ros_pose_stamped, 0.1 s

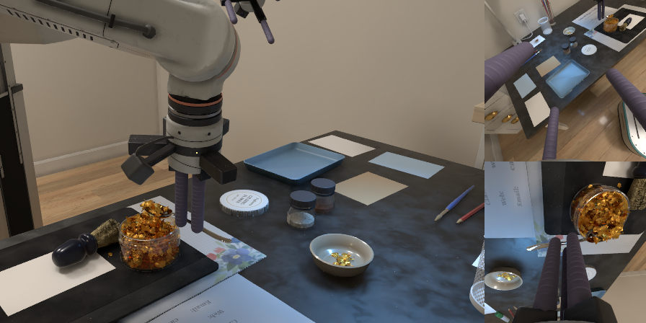R 466 -514 79, -6 16 -99, -99 -12 4, 12. L 567 78 308, 21 -87 -44, -97 -22 -3, 116. Camera 536 -1059 376, 0 93 -36, 100 1 2
right_pose: {position: {x: 0.4660, y: -0.5142, z: 0.0794}, orientation: {x: -0.745, y: 0.661, z: 0.077, w: 0.040}}
right_gripper: {position: 0.0122}
left_pose: {position: {x: 0.5675, y: 0.0778, z: 0.3078}, orientation: {x: 0.658, y: -0.534, z: 0.423, w: 0.321}}
left_gripper: {position: 0.1160}

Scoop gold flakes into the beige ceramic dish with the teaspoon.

right_pose: {position: {x: 0.4989, y: -0.5148, z: 0.0932}, orientation: {x: -0.745, y: 0.662, z: 0.075, w: 0.039}}
right_gripper: {position: 0.0093}
left_pose: {position: {x: 0.5673, y: 0.0780, z: 0.3079}, orientation: {x: 0.658, y: -0.534, z: 0.424, w: 0.321}}
